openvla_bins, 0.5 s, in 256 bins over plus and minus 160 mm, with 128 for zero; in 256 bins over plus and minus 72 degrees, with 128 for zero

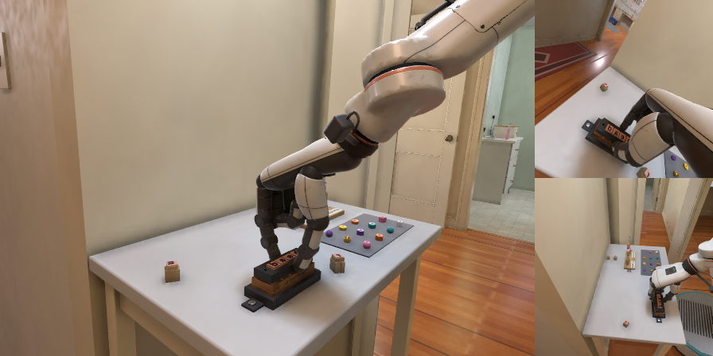R 30 116 534, -5 98 21, -76 -18 63, 15, tips 22 40 177, 21 90 178, 9 63 92, -14 59 83, -31 58 75. Camera 277, 3 -98 -21

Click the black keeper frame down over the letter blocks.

128 136 130 128 128 128 1 130 142 121 131 115 120 128 129 126 128 129 125 127 129 126
